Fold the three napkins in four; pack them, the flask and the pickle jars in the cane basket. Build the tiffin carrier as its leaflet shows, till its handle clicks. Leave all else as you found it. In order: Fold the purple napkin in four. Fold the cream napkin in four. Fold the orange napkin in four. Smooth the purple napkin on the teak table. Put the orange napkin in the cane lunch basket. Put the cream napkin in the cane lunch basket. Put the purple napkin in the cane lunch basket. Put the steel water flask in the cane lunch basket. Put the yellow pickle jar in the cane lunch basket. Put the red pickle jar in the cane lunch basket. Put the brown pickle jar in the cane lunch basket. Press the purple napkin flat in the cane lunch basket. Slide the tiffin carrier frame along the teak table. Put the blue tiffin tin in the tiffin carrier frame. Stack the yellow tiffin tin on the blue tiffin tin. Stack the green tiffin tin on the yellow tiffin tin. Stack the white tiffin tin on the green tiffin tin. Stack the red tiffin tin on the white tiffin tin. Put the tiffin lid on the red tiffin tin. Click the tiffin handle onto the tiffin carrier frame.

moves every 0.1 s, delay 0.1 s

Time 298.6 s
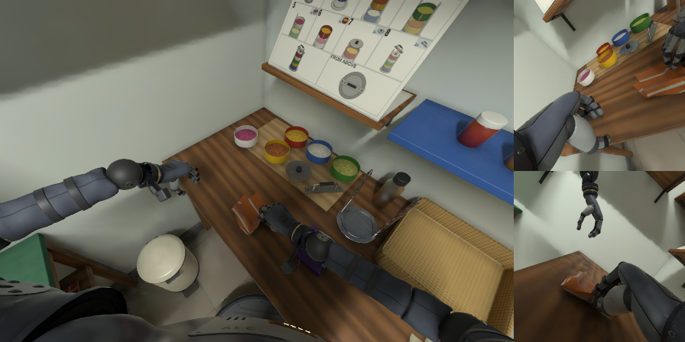C552 R505661325456579543443439555000t515538624i521551626m504551626r488547622l473549609e600618244 L444639342505600507441509419040t515480625i521425625m504425625r487425622l472423609e371577264 E508552

R491479508
R490478509500500501500
R488478510
R486479510e500489526
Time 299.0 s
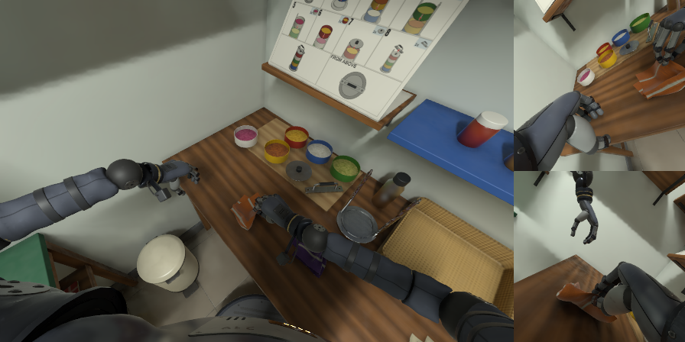C552 R500652329455579543444438555000t515538624i521551626m504551626r488547622l473549609e601614252 L444639342505600507441509419040t515480625i521425625m504425625r487425622l472423609e371577264 E508552

R485479511
R485479512
R485480512
R484481512
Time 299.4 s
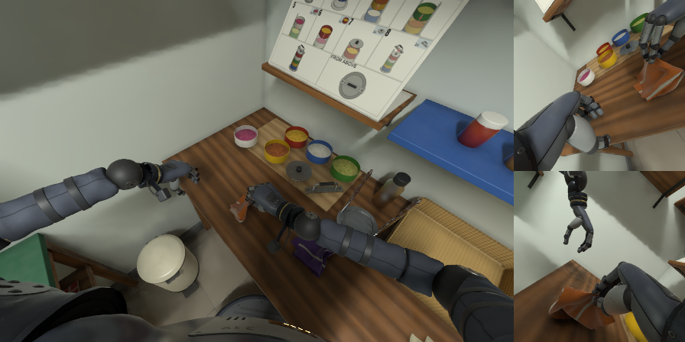C552 R494643334455579543444438555000t515538624i521551626m504551626r488547622l473549609e600609264 L444639342505600507441509419040t515480625i521425625m504425625r487425622l472423609e371577264 E508552

R483484512
R482486512
R483488511
R484489511
